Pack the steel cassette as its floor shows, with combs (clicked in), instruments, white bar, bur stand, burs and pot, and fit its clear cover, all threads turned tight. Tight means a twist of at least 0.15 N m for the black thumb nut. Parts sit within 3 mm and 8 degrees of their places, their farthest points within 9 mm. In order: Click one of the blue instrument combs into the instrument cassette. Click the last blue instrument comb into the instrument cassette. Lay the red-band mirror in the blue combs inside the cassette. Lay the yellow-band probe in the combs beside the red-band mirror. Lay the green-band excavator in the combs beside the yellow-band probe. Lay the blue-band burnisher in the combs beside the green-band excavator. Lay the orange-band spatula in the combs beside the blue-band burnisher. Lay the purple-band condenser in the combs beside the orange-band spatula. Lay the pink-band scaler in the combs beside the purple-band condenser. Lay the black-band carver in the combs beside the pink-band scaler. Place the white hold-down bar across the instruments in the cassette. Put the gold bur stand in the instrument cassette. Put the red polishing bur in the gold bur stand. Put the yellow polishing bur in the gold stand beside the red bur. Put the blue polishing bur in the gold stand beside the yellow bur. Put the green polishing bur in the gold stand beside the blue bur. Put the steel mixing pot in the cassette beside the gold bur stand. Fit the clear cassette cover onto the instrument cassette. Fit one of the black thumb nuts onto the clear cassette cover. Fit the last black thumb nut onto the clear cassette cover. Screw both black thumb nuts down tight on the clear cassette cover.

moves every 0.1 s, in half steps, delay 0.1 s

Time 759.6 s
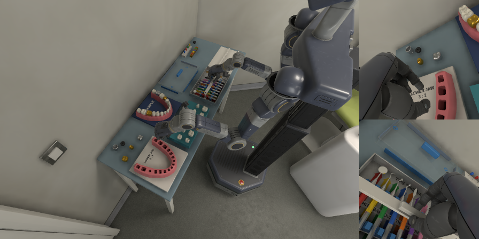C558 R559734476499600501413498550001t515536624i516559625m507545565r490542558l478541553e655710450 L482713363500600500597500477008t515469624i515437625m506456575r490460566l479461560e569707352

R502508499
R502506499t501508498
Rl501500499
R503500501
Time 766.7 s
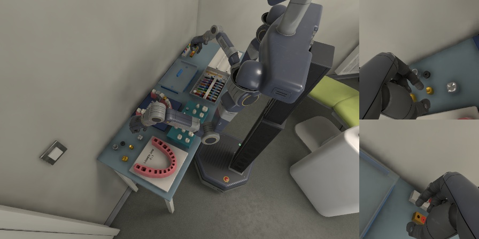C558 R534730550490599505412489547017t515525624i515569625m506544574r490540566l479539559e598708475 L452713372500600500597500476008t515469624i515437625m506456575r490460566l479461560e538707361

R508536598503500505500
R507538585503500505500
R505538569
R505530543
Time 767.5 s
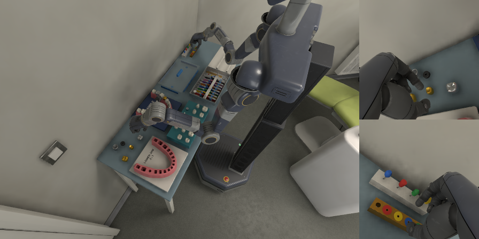C558 R535743579486599507412485545017t515525624i515569625m506544574r490540566l479539559e591700493 L452713372500600500597500476008t515469624i515437625m506456575r490460566l479461560e539707361

hold
hold
hold
R502516496500498500500
R504532495
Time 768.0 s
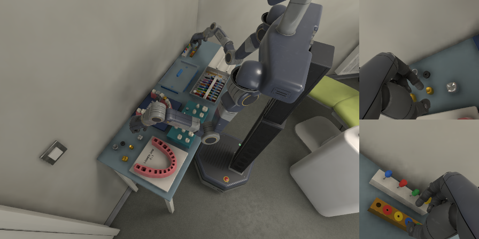C558 R535743578486599507412484545017t515525624i515569625m506544574r490540566l479539559e591700493 L452713372500600500597500476008t515469624i515437625m506456575r490460566l479461560e538707361

R504540495
R501538497t500505500i499496500
R501524497t500506500i500495500
R499508498t500506500i500495500
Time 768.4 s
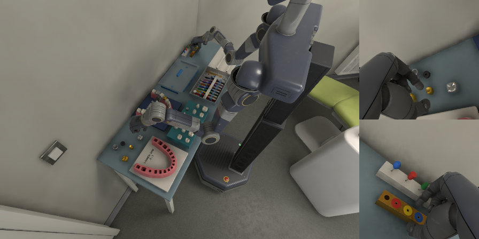C558 R536751578486599507412485545016t515525624i515568625m506544574r490540566l479539559e592701493 L452713372500600500597500476008t515469624i515437625m506456575r490460566l479461560e538707361

Rt500502499i500497499
R499500498t501506498i501494498m500500498r500500498l500500499
Rt501507498i501493498m500500497r500500497l500500497
R500496500m500500497
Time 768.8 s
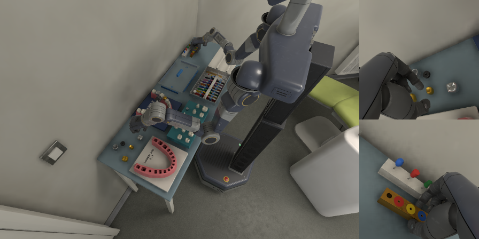C558 R535752578486599507412485545009t515530624i515564625m507544574r490540566l479539559e592700493 L452713372500600500597500476008t515469624i515437625m506456575r490460566l479461560e538707361

R502486499m500500497r500500497l501500497
R502474499m500500497r500500497
R502468499m500500497r500500497l501501498
R502468499m500500497r500500497l500501498
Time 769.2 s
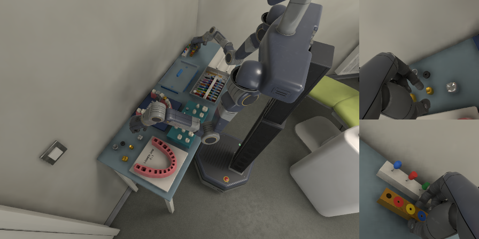C558 R535749578486599507412485545008t515530624i515563625m507544569r490540561l479539555e592701493 L452713372500600500597500476008t515469624i515437625m506456575r490460566l479461560e538707361

R502480499
R502492499m500500497r499501498l500501498
hold
hold
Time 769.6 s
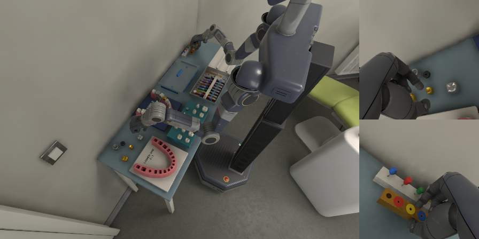C558 R535746578486599507412485545009t515530624i515563625m507544566r490540559l479540553e591700493 L452713372500600500597500476008t515469624i515437625m506456575r490460566l479461560e538707361

R507492488500506500500r500502499
R514488474498516501500
R525486454497530499500
R534480436496544498500
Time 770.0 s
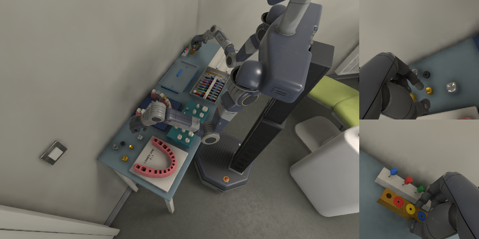C558 R537744574487599507416485552008t515530624i515563625m507544565r490542558l479541552e593703489 L452713372500600500597500476008t515469624i515437625m506456575r490460566l479461560e538707361

R541476422495554496500
R546476414495560496500
R548482410496564498500
R549486409496566498500
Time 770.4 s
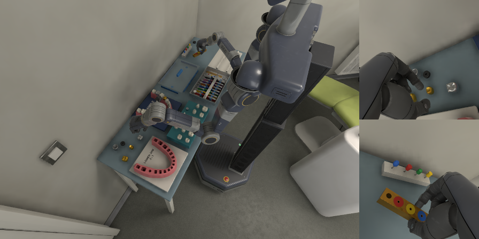C558 R546740557492599509445489582008t515530624i515563625m507544565r490542558l479541552e602710469 L452713372500600500597500476008t515469624i515437625m506456575r490460566l479461560e538707361

R549490409496566498500
R549496409499566498500
R549502409501566497500
R548506410501566497500
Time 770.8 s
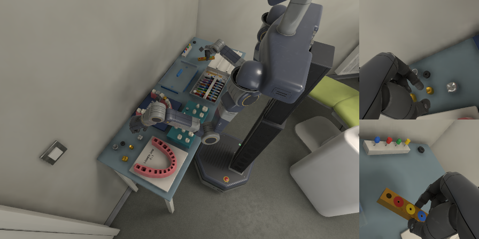C558 R557738537497599510491489599008t515530624i515563625m507544565r490542558l479541552e618711457 L452713372500600500597500476008t515469624i515437625m506456575r490460566l479461560e538707361

R547510413501564497500
R545514417501562497500
R538520431501550497500
R529526449501536497500
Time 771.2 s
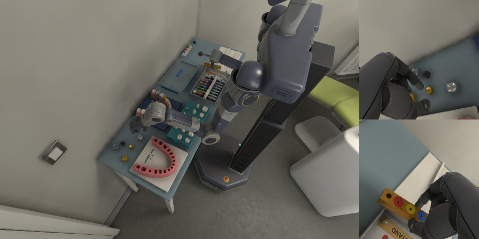C558 R567740519503599512536488592008t515530624i515563625m507544565r490542558l479541552e626710456 L452713372500600500597500476008t515469624i515437625m506456575r490460566l479461560e538707361

R519524470501522497500
R508518487
R504510495
R502504499497500499500
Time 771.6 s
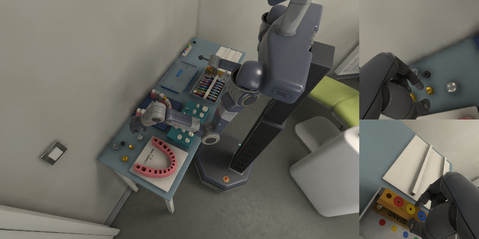C558 R570745513506599512548486587008t515530624i515563625m507544565r490542558l479541552e627710456 L452713372500600500597500476008t515469624i515437625m506456575r490460566l479461560e538707361

hold
R503498501
R503498501502500499500
R502502499506500498500
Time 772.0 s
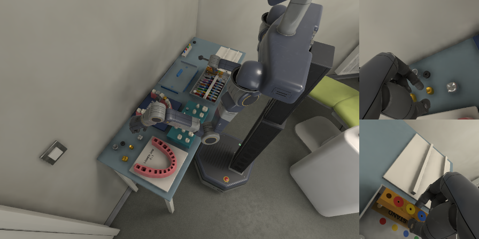C558 R570745513506599511548487587008t515530624i515563625m507544565r490542558l479541552e627710456 L452713372500600500597500476008t515469624i515437625m506456575r490460566l479461560e538707361

R499506496511500495500
R497510492518500490500
R497512492520500491500
R498512494514500493500
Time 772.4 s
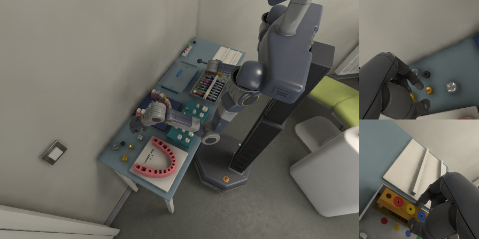C558 R569747513511597522547476585008t515530624i515563625m507544565r490542558l479541552e627710457 L452713372500600500597500476008t515469624i515437625m506456575r490460566l479461560e538707361

R501510497
R502508499502500499500
hold
R503502501
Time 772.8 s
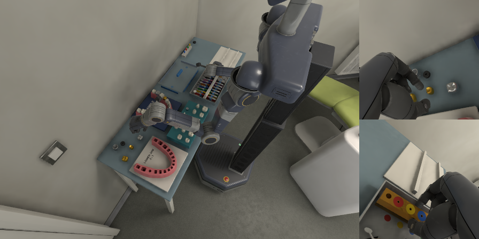C558 R569749512514595526546470583008t515530624i515563625m507544565r490542558l479541552e626710458 L452713372500600500597500476008t515469624i515437625m506456575r490460566l479461560e538707361

R503500501
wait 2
Rt500503499i500498499
Rt500501500i500500501
Rt500499500i500502500
